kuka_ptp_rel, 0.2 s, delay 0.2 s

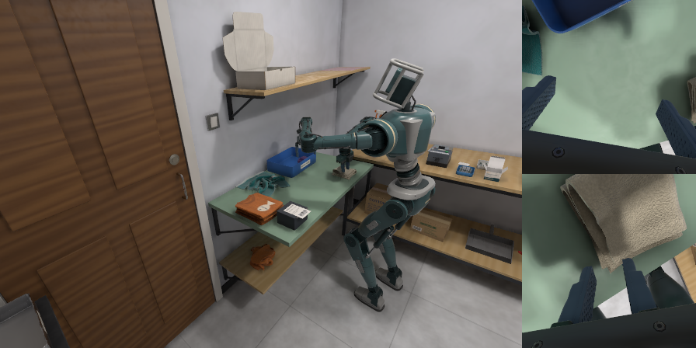R joints 77 2 -98 100 75 -98 107, 325 32 73, 5 -23 -97, -11 -97 22, 30. L joints 82 40 -78 90 84 -97 23, 509 205 180, -1 0 -100, -43 -90 0, 110. Torso joints 391. Base. Camera -563 1365 806, 73 -53 -43, -61 -79 -7

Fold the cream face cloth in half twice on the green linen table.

R: PTP_REL {A1 -1.22, A2 3.58, A3 2.01, A4 4.81, A5 -1.14, A6 2.36, A7 12.14}
